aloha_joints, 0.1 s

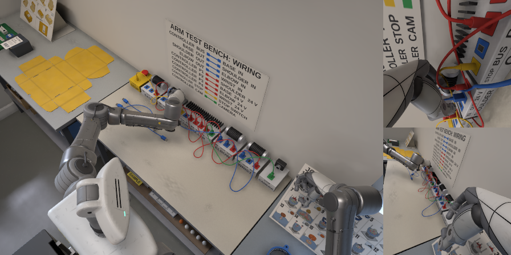R joints 45 68 -5 106 110 -93 6, 562 -331 1122, -25 23 -94, 68 74 0, 10, tips 17 32 122, 18 70 124, 6 47 80, -11 43 71. L joints 48 57 -62 97 8 -87 39, 717 452 894, 3 78 -63, -100 0 -5, 14, tips 15 -30 134, 16 -74 136, 7 -47 78, -11 -43 71. Torso joints 674. Base. Camera 1 -364 2058, 45 41 -79, 68 -73 0
[0.840, 0.997, -1.080, 1.694, 0.148, -1.517, 0.684, 0.13, 0.015, -0.030, 0.134, 0.016, -0.074, 0.136, 0.007, -0.047, 0.078, -0.011, -0.043, 0.071, 0.790, 1.193, -0.083, 1.856, 1.920, -1.627, 0.111, 0.10, 0.017, 0.032, 0.122, 0.018, 0.070, 0.124, 0.006, 0.047, 0.080, -0.011, 0.043, 0.071, 0.674, 0.000, 0.000, 0.000]

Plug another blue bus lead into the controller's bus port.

[0.863, 1.025, -1.058, 1.779, 0.195, -1.580, 0.678, 0.12, 0.015, -0.030, 0.134, 0.016, -0.072, 0.136, 0.007, -0.047, 0.080, -0.011, -0.043, 0.071, 0.791, 1.194, -0.083, 1.857, 1.921, -1.627, 0.112, 0.10, 0.017, 0.032, 0.122, 0.018, 0.069, 0.124, 0.006, 0.047, 0.081, -0.011, 0.043, 0.071, 0.674, 0.000, 0.000, 0.000]
